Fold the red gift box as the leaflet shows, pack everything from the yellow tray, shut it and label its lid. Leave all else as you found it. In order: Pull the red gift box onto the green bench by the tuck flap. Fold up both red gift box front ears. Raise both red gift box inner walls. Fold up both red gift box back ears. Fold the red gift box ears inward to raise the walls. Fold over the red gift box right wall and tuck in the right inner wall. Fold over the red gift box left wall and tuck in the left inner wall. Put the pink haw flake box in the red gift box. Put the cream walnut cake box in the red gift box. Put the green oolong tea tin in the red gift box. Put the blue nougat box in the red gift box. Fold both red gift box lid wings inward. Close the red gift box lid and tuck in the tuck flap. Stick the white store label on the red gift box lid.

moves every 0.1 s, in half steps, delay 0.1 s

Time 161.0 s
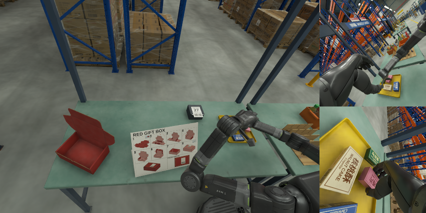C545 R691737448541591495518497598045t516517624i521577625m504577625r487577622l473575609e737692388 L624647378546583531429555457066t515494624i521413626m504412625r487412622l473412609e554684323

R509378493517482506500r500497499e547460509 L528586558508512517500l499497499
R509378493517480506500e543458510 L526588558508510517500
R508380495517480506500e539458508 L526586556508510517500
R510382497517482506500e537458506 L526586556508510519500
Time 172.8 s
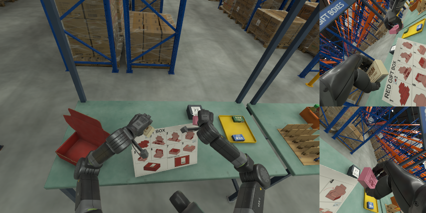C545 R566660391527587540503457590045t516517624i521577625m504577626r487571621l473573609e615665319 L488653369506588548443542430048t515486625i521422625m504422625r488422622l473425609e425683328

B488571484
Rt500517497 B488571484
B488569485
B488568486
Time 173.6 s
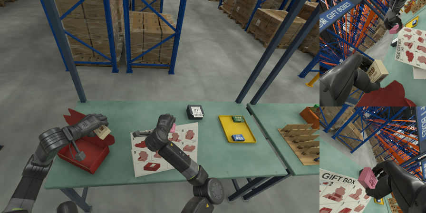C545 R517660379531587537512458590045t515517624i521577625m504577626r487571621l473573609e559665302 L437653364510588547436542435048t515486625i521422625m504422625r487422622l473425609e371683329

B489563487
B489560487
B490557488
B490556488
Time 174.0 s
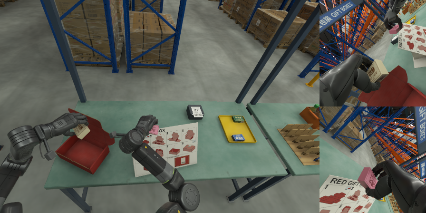C545 R494660375533587536515458589045t515517624i521577625m504577626r487571621l473573609e533665297 L414653363512588547434542438049t515486625i521422625m505422625r487422622l473425609e347683331

B490553488
B491551489
B492549489
B492545490
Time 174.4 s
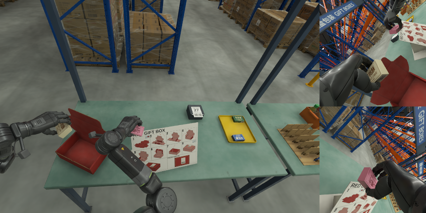C545 R475660372534587535519458589045t515517624i521577625m504577626r487571621l473573609e511665293 L394653364514588546431542441049t515486625i521422625m505422625r487422622l473425609e325683334

B492543491
B493540492
B493537492
B493534492
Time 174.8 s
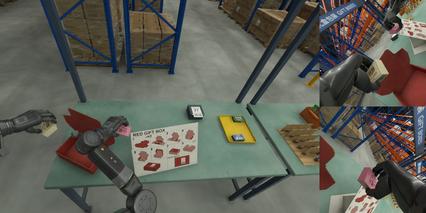C545 R459660371535587534521458588045t515517624i521577625m504577626r487571621l473573609e493665290 L378653365515588546430542443049t515486625i521422625m505422625r487422622l473425609e308683337

B494531493
B495528494
B496525495
B496521495
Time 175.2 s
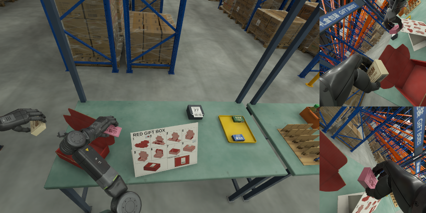C545 R447660369536587533523458588045t515517624i521577625m504577626r487571621l473573609e479665288 L366653365516588545429542444049t515486625i521422625m505422625r487422622l473425609e296683339

B497518496
B498514497
B498511498
B498508498
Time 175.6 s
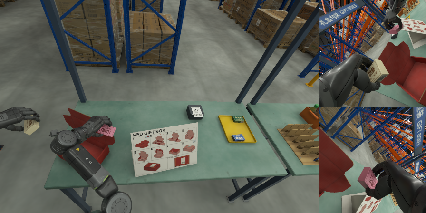C545 R440660369536587533524458587045t515517624i521577625m504577626r487571621l473573609e472665288 L359653366517588545428542445049t515486625i521422625m505422625r487422622l473425609e289683341

hold
hold
hold
L521536508495490509500
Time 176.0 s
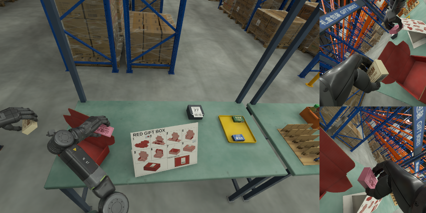C545 R439660369536587532524458587045t515517624i521577625m504577626r487571621l473573609e470665287 L358653366517588545428542445049t515486625i521422625m505422625r487422622l473425609e287683341

L538574518491478515500
L547598524490472519500
L549602525490472519500
L549606525488474519500
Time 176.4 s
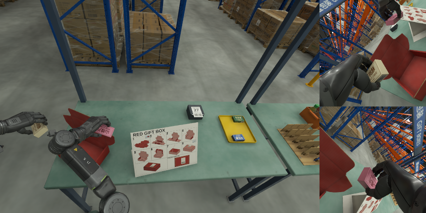C545 R439660369536587532525458587045t515517624i521577625m504577626r487571621l473573609e470665287 L364666369504591542432533435049t515486625i521422625m505422625r487422622l473425609e292686340

L549606525488474519500
L547604526490474519500
L547604526490474519500
L547604524490474519500t499482497r501503500e550498497
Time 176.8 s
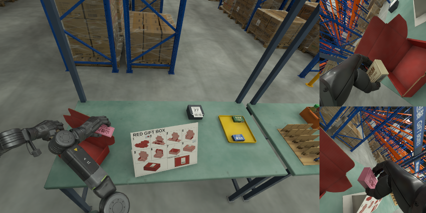C545 R439660369536587532524458587045t515517624i521577625m504577626r487571621l473573609e470665287 L373688375484593532442517420049t515485625i521422625m505422625r487422622l473425609e302691338

L547604526490474519500e554492497
L543598526492476517500e561498490
L536588521491480515500
L521552512495486509500
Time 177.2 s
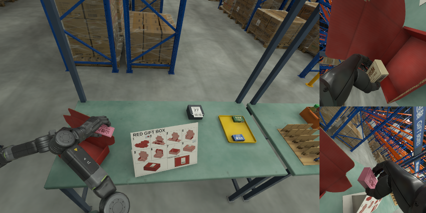C545 R439660369536587532525458587045t515517624i521577625m504577626r487571621l473573609e470665287 L382710380466592521456504410049t515486625i521422625m505422625r487422622l473425609e314692337

L506518503
hold
hold
hold
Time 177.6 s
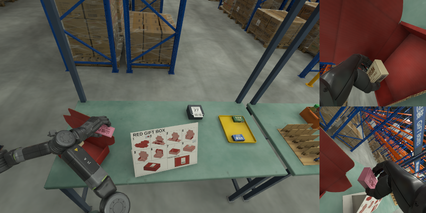C545 R439660369536587532525458587045t515517624i521577625m504577626r487571621l473573609e470665287 L385717382461591516462500407049t515486625i521422625m505422625r487422622l473425609e319692335

hold
L498496500
L496496500
hold
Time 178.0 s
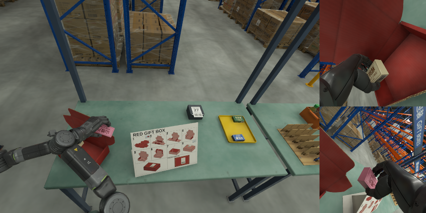C545 R439660369536587532524458587045t515517624i521577625m504577626r487571621l473573609e470665287 L385717382461591516462500408049t515486625i521422625m505422625r487422622l473425609e319692335

Lt501482497m500506498
hold
hold
L500538500
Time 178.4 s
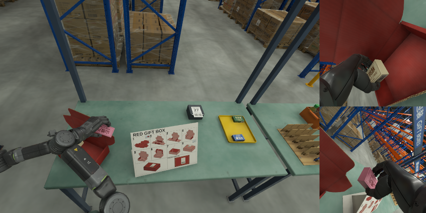C545 R439660369536587532525458587045t515517624i521577625m504577626r487571621l473573609e470665287 L385717382461591516462500408048t515485625i521422625m504422625r487422622l473425609e319692335

L500576504500502500500
L500590502
L498576500
L498562498
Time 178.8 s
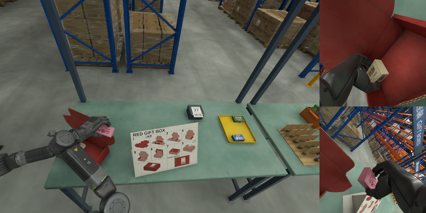C545 R439660369536587532525458587045t515517624i521577625m504577626r487571621l473573609e470665287 L385729383461591516461500408048t516485625i521422625m504422625r487422622l473425609e318697333

L498548498
L498534498
L498526498t500486498i500507499m500504499e500504498
L498514498t500495500i500502500m500502500r500501500
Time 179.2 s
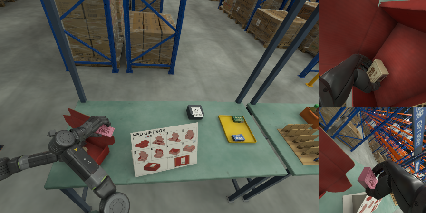C545 R439660369536587532524458587045t515517624i521577625m504577626r487571621l473573609e470665287 L385740383461591516461500408048t516485625i521422625m504422625r487422622l473425609e318702330

L498504500t500501500i500499500m500499500r500499500l500499500
Lt500501500i500499500m500499500r500498500l500498500
Lt500501500i500498500m500498500r500498500l500497500
Lt500501500i500498500m500498500r500497500l500497500
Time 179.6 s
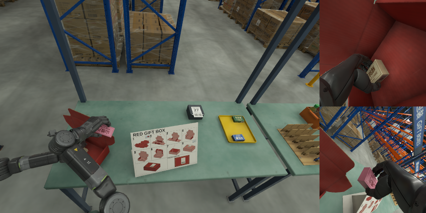C545 R439660369536587532525458587045t515517624i521577625m504577626r487571621l473573609e470665287 L385743383461591516461500408053t516488625i521420625m504420625r487421622l473423609e318702330

Lt500505500i500494500m500494500r500493500l500493500
Lt500507500i500493500m500493500r500492500l500488500
Lt500505500
Lr500497499
hold
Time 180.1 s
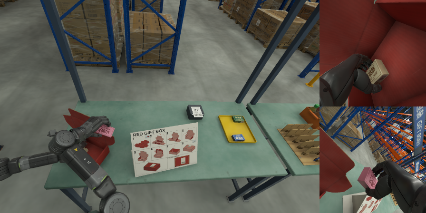C545 R439660369536587532525458587045t515517624i521577625m504577626r487571621l473573609e470665287 L385743383461591516461500408066t516494625i521413626m504413625r487413622l472411609e318702330

hold
Rt502517497m499494498r500499500 L494454497501506494500t500498500i500501500m500501500r500501500
L487412493505512487500t500493500i500503500m500502500
L475392488506514483500t500499500i500501500m500501500
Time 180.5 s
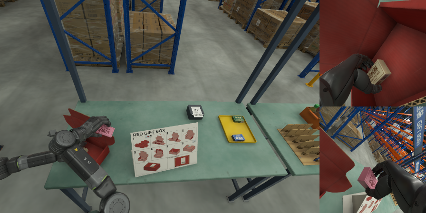C545 R440660369536588532525458587045t516517624i521577625m504577625r487570621l473573609e470665287 L385737382464592518459502409066t516494625i521413626m504413625r487412621l473411609e317701330

L464396483504514483500m500499500
L456398480504514483500t499503500i500499500e436482520
R494502499 L451402477504514483500e433480517
R476530502490504499500 L449406475504514483500e437480512
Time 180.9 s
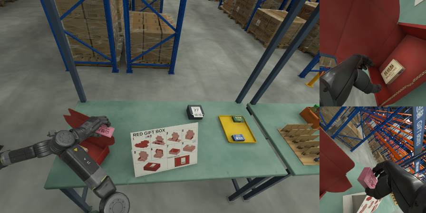C545 R439660369536587533524458587045t516517624i521577625m503576625r487570621l473573609e470665287 L378716379478594525450511414065t515493625i521414626m504413625r487413622l473411609e304698334

R456564506482506500500 L449404477504514483500
R443586510478508498500t500517497m501495499 L447404477504514483500
R443592510478508498500 L447404477502514484500
R443592510478508498500 L449404475503514486500
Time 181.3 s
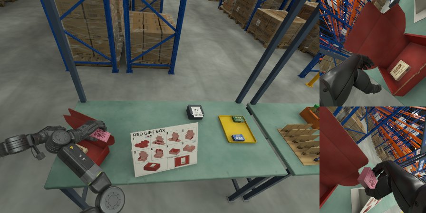C545 R431674370538590520528468591045t516517624i521577625m504577625r487570621l473573609e464669293 L369697375492595530444521420065t515493625i521413626m504413625r487413622l473411609e291695336

R444592507478508500500 L451404475505514485500
R444594507478508500500e449528531 L451404475504514483500
R444592507478506500500 L451406477504514483500
R445594509478506500500 L449404477504514483500
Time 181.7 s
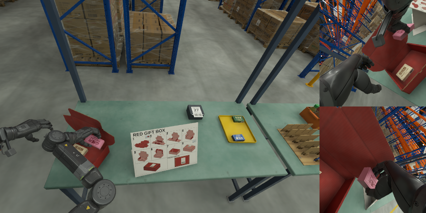C545 R420694372539592503533483593045t516517624i521577625m504577625r487570621l473573609e454675299 L359678370506594533439530427065t515493625i521413626m504413625r487413622l473411609e282690337

R447592509478508500500 L451406477504516483500
R450588507480508500500 L451410477504516483500
R458578506484506500500 L455420476505514485500
R476548502490502499500 L472448483503508490500
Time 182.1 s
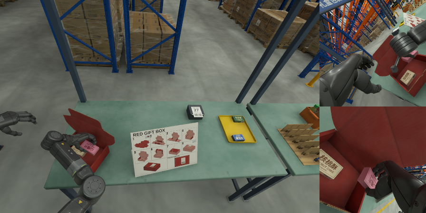C545 R409713373539591487538497592045t516517624i521577625m504577625r487570621l473573609e441682305 L350659366520591535435540435065t515493625i521413626m504413625r487413622l473411609e273684337

hold
R502498498500500500500
hold
Rt499517497
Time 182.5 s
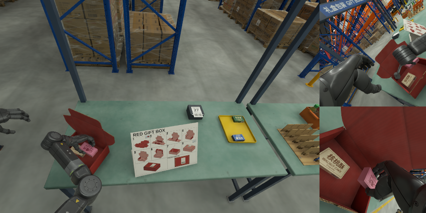C545 R407717373539591483539500592045t516517624i521577625m504577625r487570621l473573609e437684305 L347655364524590536435542437065t515493625i521413626m504413625r487413622l473411609e271682337

hold
hold
hold
hold
R502538498
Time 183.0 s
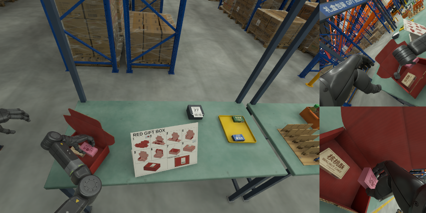C545 R407717373539591484539500592045t514517624i521577625m504577625r487570621l473573609e437684306 L347655364524590536435542437065t515493625i521413626m504413625r487413622l473411609e271682337

R502576496e497530488
R499592494e494536484
R502576498e493530487
R500562498e491526489 L502498496
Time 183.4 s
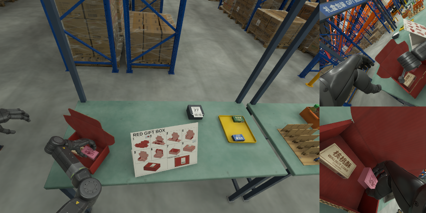C545 R407729373539590483539500592045t514517624i521577625m504577625r487570621l473573609e436689304 L347655364524590536435542437065t515493625i521413626m504413625r487413622l473411609e271682337

R500550498t502517497e493522493
R502534498e495516494
R502524498t501513498i500492499m500496499e496510496
R502514498t500504500i500497500m500499500
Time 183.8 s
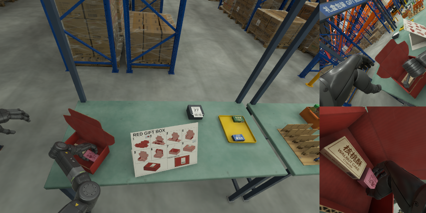C545 R407741373539590484539500592045t514517624i521577625m504577625r487570621l473573609e435694302 L347655364524590536435542437065t515493625i521413626m504413625r487413622l473411609e271682337

Rt499500500i500501500m500501500r500501500l500501500
Rt500499500i500502500m500502500r500502500l500502500
Rt500499500i500502500m500502500r500503501l500503500
Rt500498500i500502500m500503500r501504501l500503500
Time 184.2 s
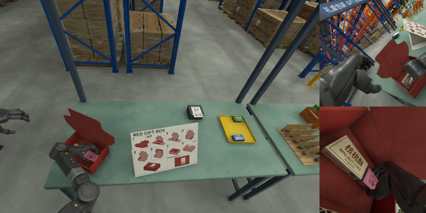C545 R407742373540590484539499592048t514515624i521578625m504578625r487570620l473574609e434694302 L347655364524590536435542437065t515493625i521413626m504413625r487413622l473411609e271682337

Rt500494500i500505500m500505500r501510501l500507500
Rt501493500i500505500m500505500r501513502l500511500
Rt501496500i500504500r501515502
Rr501516501
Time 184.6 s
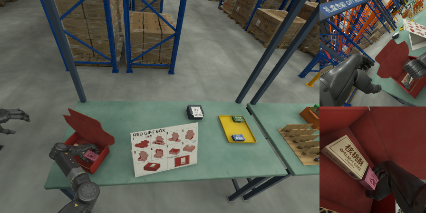C545 R407742373540590484539499592058t514510624i521583625m504583625r487575620l473582609e434694302 L347655364524590536435542437065t515493625i521413626m504413625r487413622l473411609e271682337

Rr501509500
Rr500501500
Rr500496500
hold
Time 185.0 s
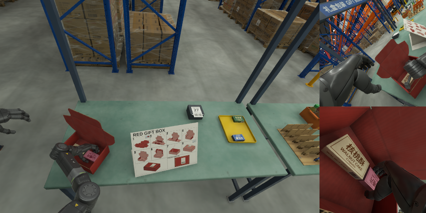C545 R407743373539591484539500592061t515509624i521584625m504585625r488589621l473587609e434694301 L347655364524590536435542437065t515493625i521413626m504413625r487413622l473411609e271682337

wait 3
R502498498
hold
hold
R509456491506496503500
R517416484513492507500
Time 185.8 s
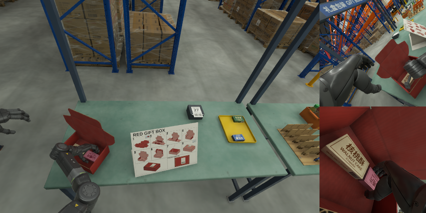C545 R407743373539591484539500592061t515509624i521584625m504585625r488586621l473587609e434694301 L347655364524590536435542437065t515493625i521413626m504413625r487413622l473411609e271682337

R526394477517490508500
R533398473517490508500e570470477
R537400470515488509500e570466473
R537402470515488509500t500498500i500503500m500502500r500502500e566468471
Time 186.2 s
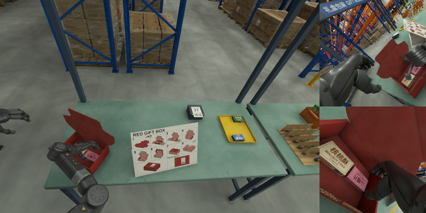C545 R411724370535594496533492594061t515509624i521584625m504585625r488586621l473587609e447690298 L347655364524590536435542437065t515493625i521413626m504413625r487413622l473411609e271682337

R535400470515488509500e559468470
R535404470515490507500e555468468
R537400470517490506500e553466467
R535402470515490509500e549468465
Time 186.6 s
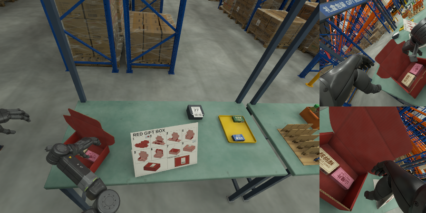C545 R418704365529595509525483595065t515507624i521587625m504587625r488587621l473587609e460683291 L348655364524590536435542437065t515493625i521413626m504413625r487413622l473411609e271682337

R535402470515490509500e547466463
R535402470515490509500
R535404470517488508500
R535404470517488506500
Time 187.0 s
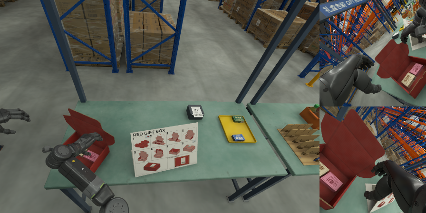C545 R426684359522595522520474594065t515507624i521587625m504587625r488587621l473587609e470676284 L348655364524590536435542437065t515493625i521413626m504413625r487413622l473411609e271682337

R535408470517488506500
R533418473515490509500
R520448482509494505500 L500498498
hold
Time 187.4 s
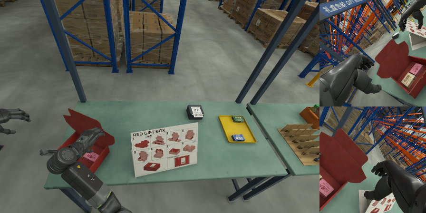C545 R433666354515593534513464592065t515507624i521587625m504587625r488587621l473587609e477671275 L348655364524590536435542437065t515493625i521413626m504413625r487413622l473411609e271682337

hold
hold
hold
hold
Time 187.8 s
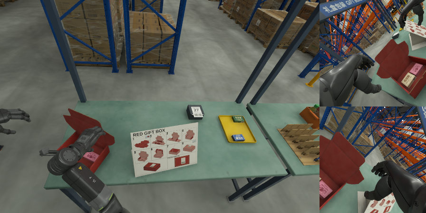C545 R434664354514592536513463592065t515507624i521587625m504587625r488587621l473587609e478670274 L348655364524590536435542437065t515493625i521413626m504413625r487413622l473411609e271682337

hold
R498498498
hold
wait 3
B500497501
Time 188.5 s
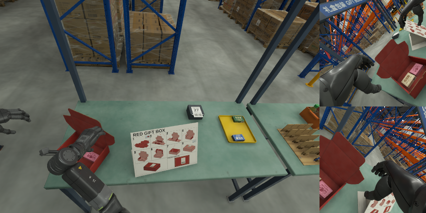C545 R433664354514592535513463592065t515507624i521587625m504587625r488587621l473587609e478670274 L348655364524590536435542437065t515493625i521413626m504413625r487413622l473411609e271682337

B501493502
B502489503
B503486503
B503483504
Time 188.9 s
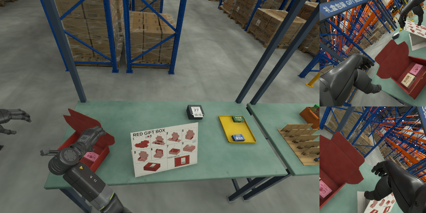C545 R435664354514592536512463592065t515507624i521587625m504587625r488587621l473587609e480670275 L349655364524590536435542437065t515493625i521413626m504413625r487413622l473411609e273682336

B503479505
B504475507
B505472507
B505469508
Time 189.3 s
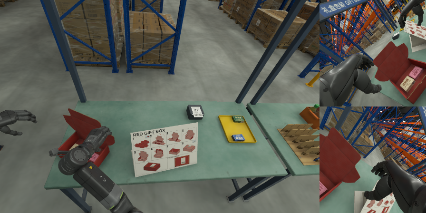C545 R442664354513592536511463592065t515507624i521587625m504587625r488587621l473587609e489670276 L357655363523590536436542436065t515493625i521413626m504413625r487413622l473411609e281682334

B506466509
B506463509
B507460510
B507457511
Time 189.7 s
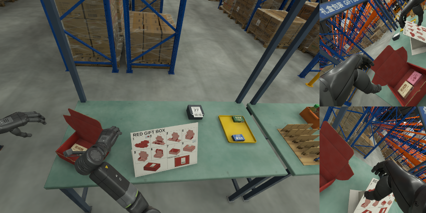C545 R455664355512592536509463592065t515507624i521587625m504587625r488587621l473587609e503670278 L369655361522590537438542434065t515493625i521413626m504413625r487413622l473411609e293682330

B508455512
B508452512
B509449513
B510447514
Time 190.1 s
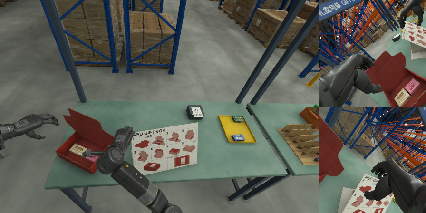C545 R471664356511592537505463593065t515507624i521587625m504587625r488587621l473587609e522670281 L385655360521590538440542432065t515493625i521413626m504413625r487413622l473411609e311682326

B510445514
B510443514
B510440515
B511439516
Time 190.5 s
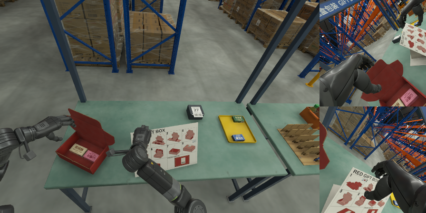C545 R491664359510592537501463593065t515507624i521587625m504587625r488587621l473587609e545670286 L405655359519590538443542429065t515493625i521413626m504413625r487413622l473411609e332682322

B511437516
B511435516
B512433517
B513432518
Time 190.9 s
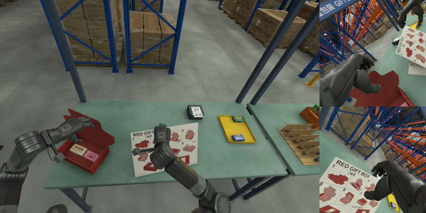C545 R513664363508592537497463593065t515507624i521587625m504587625r488587621l473587609e571670293 L427655359518590539447542427065t515493625i521413626m504413625r487413622l473411609e356682318

B512433517
B512432517
B512431518
B513430518
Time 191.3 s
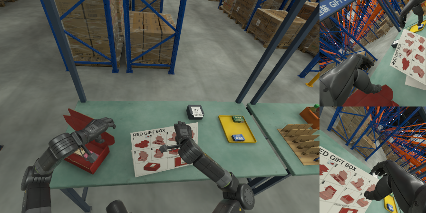C545 R538664369506592538492463592065t515507624i521587625m504587625r488587621l473587609e599670302 L452655360515590540451542424065t515493625i521413626m504413625r487413622l473411609e383682316

B513430518
B513429518
B512429518
B512431517
